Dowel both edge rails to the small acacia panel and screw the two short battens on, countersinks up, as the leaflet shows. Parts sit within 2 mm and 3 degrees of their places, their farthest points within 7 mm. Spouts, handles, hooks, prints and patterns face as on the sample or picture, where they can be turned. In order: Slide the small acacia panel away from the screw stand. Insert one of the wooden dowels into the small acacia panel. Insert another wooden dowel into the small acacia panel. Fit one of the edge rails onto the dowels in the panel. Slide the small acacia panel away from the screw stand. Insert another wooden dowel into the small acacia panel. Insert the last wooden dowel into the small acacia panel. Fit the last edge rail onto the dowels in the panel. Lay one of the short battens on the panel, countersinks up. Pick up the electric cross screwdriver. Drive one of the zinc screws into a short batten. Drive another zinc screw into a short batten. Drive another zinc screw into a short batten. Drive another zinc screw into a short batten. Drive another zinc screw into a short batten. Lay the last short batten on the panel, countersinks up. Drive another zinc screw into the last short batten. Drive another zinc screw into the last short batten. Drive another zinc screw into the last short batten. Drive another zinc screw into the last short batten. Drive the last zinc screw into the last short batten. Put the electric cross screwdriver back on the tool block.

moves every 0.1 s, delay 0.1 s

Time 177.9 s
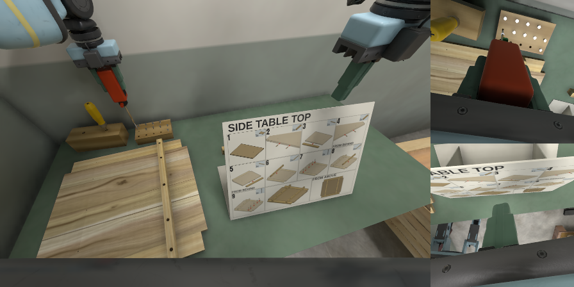C550 R562546319500600500594500534000e620514274 L420568369500600500597500526042e404518293 E500550

L500499500
hold
hold
hold
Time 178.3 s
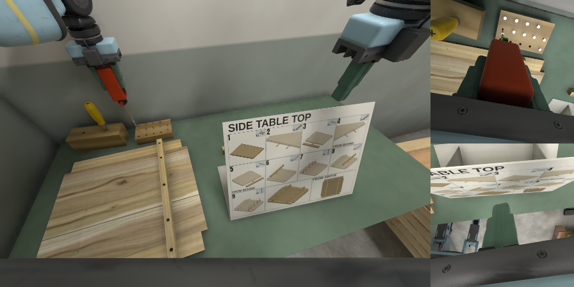C550 R562546319500600500594500534000e620514274 L420568369500600500597500526042e405517293 E500550

L509497485
L519495468500501500500
L525493459
L528493456e478485480
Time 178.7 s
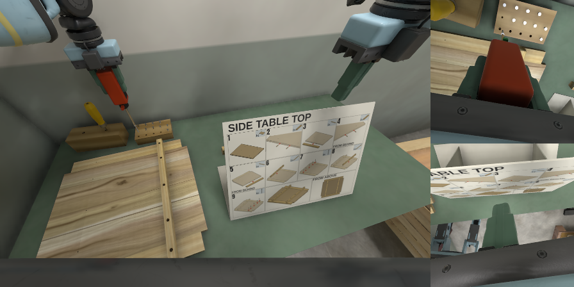C550 R562546319500600500594500534000e620514274 L426567360500600501597500525042e398515289 E500550

L528493455e483484481
L528493455499500500500
L528494455
L528493455
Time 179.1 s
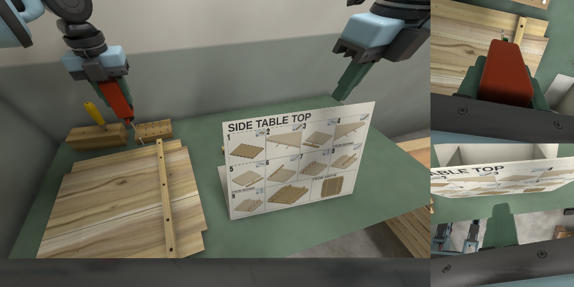C550 R562546319500600500594500534000e620514274 L438564341499600500597500525042e390509281 E500550

L528493455
L528494456e495498494
L528494456
L526496457e500498499
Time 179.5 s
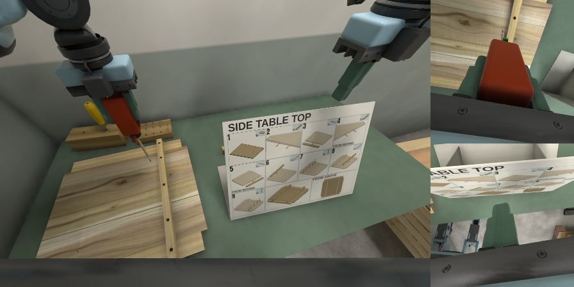C550 R562546319500600500594500534000e620514274 L450562321500600500597500525042e386506276 E500550

L520504467e500504503
L513513479e500508505
L506511490
L502503498
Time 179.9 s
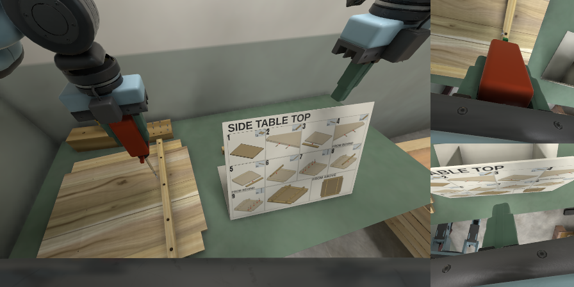C550 R562546319500600500594500534000e620514274 L457565309500600500597500525042e386507277 E500550

hold
hold
L503503498
L506506497
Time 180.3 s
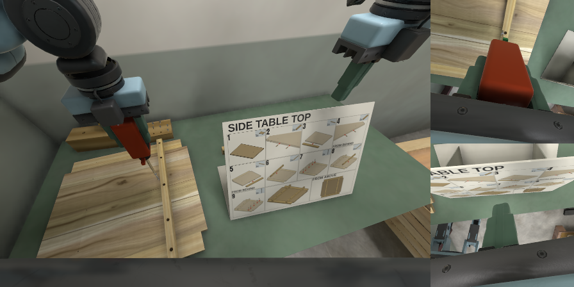C550 R562546319500600500594500534000e620514274 L457566309500600500597500525042e386508277 E500550

L508508496500500501500
L507508497
L504509498
L501509499
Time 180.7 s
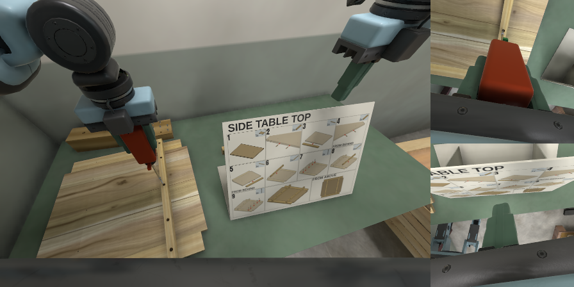C550 R562546319500600500594500534000e620514274 L460570307499600500597501525042e388508279 E500550

L500510500
L500510500
L500510500
L500510500
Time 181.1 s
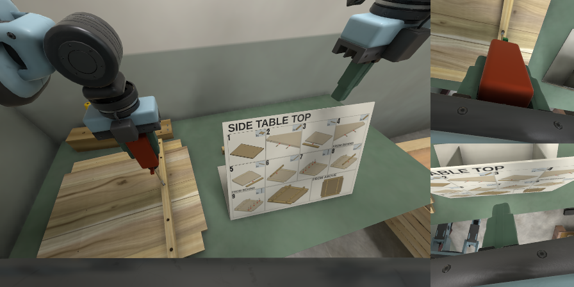C550 R562546319500600500594500534000e620514274 L460575307499600500597501525042e388510280 E500550

L500508500
L500506500
L500506500
L500505500
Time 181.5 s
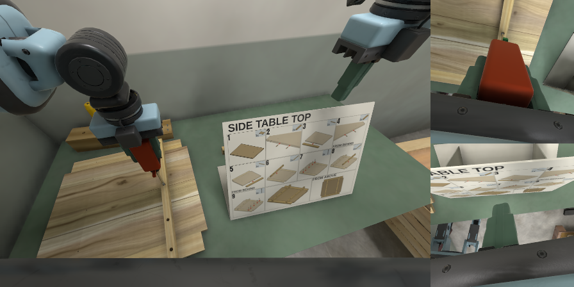C550 R562546319500600500594500534000e620514274 L460578307499600500597501525042e388512281 E500550

L500506500
L499506500500500500500
hold
hold
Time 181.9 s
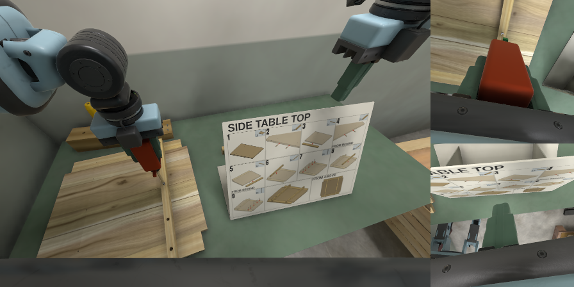C550 R562546319500600500594500534000e620514274 L460578307499600501597500526042e388513282 E500550

hold
L499506500
hold
hold
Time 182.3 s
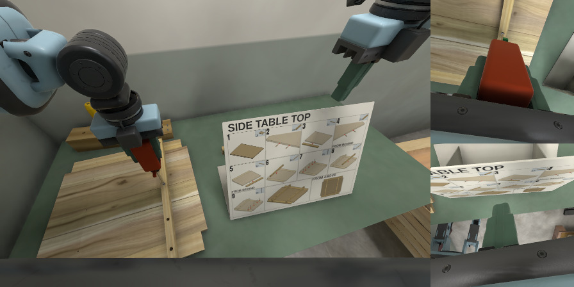C550 R562546319500600500594500534000e620514274 L460579307499600500597500526042e388513282 E500550

hold
hold
hold
hold
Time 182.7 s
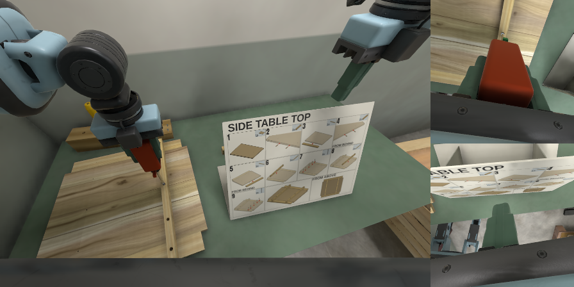C550 R562546319500600500594500534000e620514274 L460579307500600500597500526042e388513282 E500550

hold
hold
hold
L500507500
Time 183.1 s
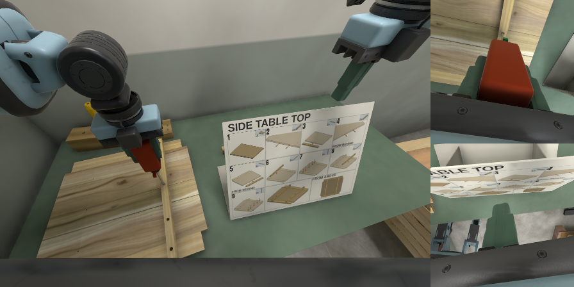C550 R562546319500600500594500534000e620514274 L460579307500600500597500526042e388513282 E500550

L500509500
hold
L499509500
hold
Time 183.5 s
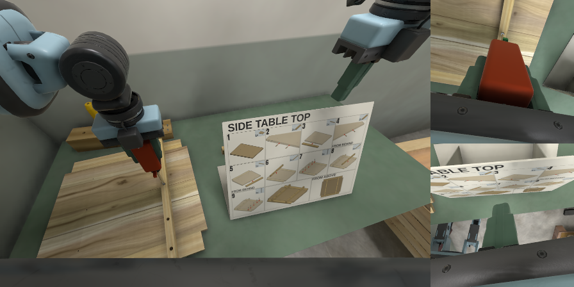C550 R562546319500600500594500534000e620514274 L460579307499600501597501526042e388513282 E500550

L499510500
hold
hold
hold
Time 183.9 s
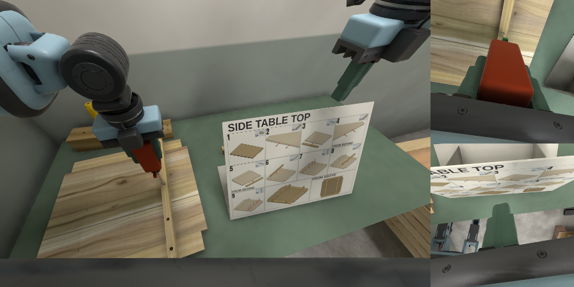C550 R562546319500600500594500534000e620514274 L460579307499600501597501526042e388513282 E500550

L499509500e500500500
L499509500
L499509500
hold
